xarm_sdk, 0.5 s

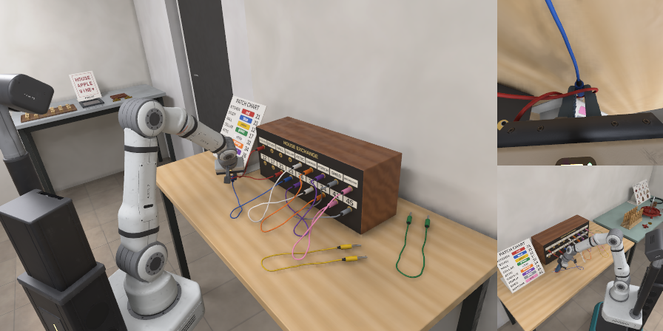R 590 18 49, 49 30 -82, -51 86 0, 13. Base. Camera -424 -698 682, 77 48 -43, 48 -87 -11
arm.set_servo_cartesian([589.6, 18.3, 48.5, 179.8, 35.1, -149.5])
arm.set_gripper_position(98)
base.move(0.0, 0.0, 0.0)

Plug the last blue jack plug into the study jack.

arm.set_servo_cartesian([588.6, 17.3, 153.6, 180.0, 35.0, -150.4])
arm.set_gripper_position(52)
